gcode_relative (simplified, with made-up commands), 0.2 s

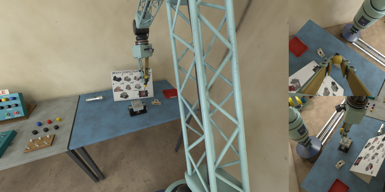R 743 -75 326, -21 -2 -98, -43 90 7, 32. Base. Head -20 38. Camera 61 181 725, 74 -27 -61, -34 -94 0

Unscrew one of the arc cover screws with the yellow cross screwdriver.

G91 G1 X6.3 Y9.6 Z-9.9 A-4.1 B1.5 C-2.2 S0.0
